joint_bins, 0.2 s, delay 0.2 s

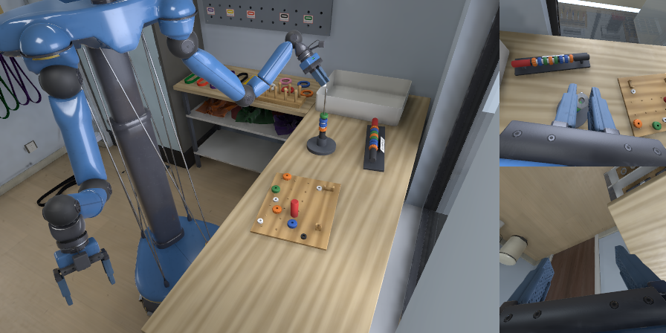R joints 23 20 110 0 -108 -23, 548 -417 242, 35 -15 -93, 3 99 -15, 94. L joints 78 33 100 41 -105 137, 332 730 350, 69 17 -71, 24 -97 0, 20. Torso joints 716. Base. Camera 1205 -366 1003, -62 47 -63, 64 77 -6

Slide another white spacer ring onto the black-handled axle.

128 128 128 128 128 128 255 127 126 127 127 131 127 0 128 128 128 128
